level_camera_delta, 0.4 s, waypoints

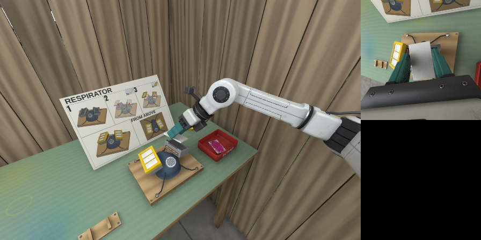R -15 363 439, -63 77 13, 55 32 77, 47. Base. Camera 527, 0 57 82, 100 0 0

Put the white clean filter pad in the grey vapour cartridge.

R508532510496513500496 B500500500
